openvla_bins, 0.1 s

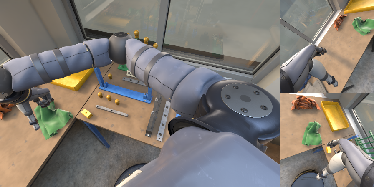R -363 75 463, 1 79 61, -34 -57 75, 96, tips 15 -12 123, 23 106 124, 6 106 125, -10 40 67, -21 39 60. L -575 338 206, 0 58 81, 68 60 -43, 96, tips 15 12 123, 21 -106 124, 4 -106 125, -13 -107 122, -28 -104 102. Base. Head -42 54. Camera 710, 0 -58 -81

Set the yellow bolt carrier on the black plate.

129 133 138 115 148 147 255 128 128 128 128 128 128 128 128 128 128 128 128 128 128 128 128 128 128 128 128 128 255 128 128 128 128 128 128 128 128 128 128 128 128 128 128 128 128 128 128 128 128
